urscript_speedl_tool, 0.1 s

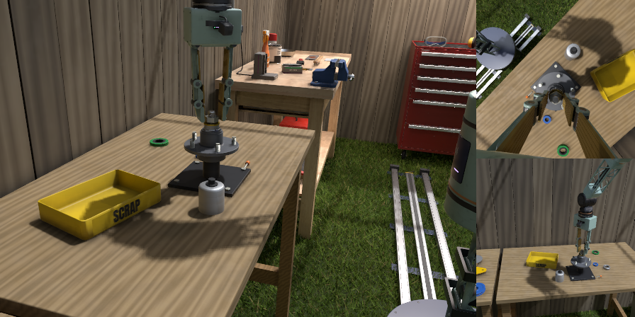R -58 274 1035, 0 100 0, -94 0 -34, 41. Base. Camera 460, 1 36 93, 100 -3 0

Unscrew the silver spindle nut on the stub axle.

speedl(in_tool([0.000, 0.000, 0.000, 0.00, 0.00, 1.49]), a=5)
rq_move(195)
set_base([0.000, 0.000, 0.00])
